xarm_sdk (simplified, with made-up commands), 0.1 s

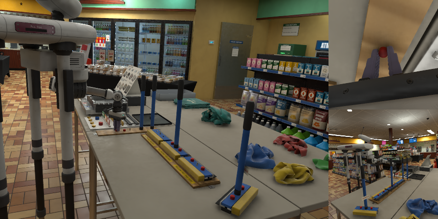R 629 149 27, 0 0 -100, -10 99 0, 17. Base. Camera -419 -1160 583, 73 64 -24, 66 -74 6
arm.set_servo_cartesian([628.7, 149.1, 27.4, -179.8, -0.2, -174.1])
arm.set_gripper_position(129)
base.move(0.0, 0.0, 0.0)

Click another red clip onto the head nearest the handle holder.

arm.set_servo_cartesian([630.2, 146.1, 53.4, -179.8, -0.2, -173.8])
arm.set_gripper_position(0)
base.move(-0.2, -0.1, 0.0)
